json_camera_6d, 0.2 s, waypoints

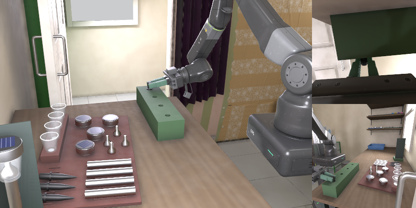R -21 -78 1303, -95 27 -19, 28 37 -89, 15. Camera 527, 1 -92 -39
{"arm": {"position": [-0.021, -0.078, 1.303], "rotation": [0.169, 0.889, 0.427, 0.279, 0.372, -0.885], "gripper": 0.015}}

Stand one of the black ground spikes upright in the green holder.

{"arm": {"position": [-0.021, -0.078, 1.303], "rotation": [0.170, 0.888, 0.428, 0.279, 0.373, -0.885], "gripper": 0.028}}
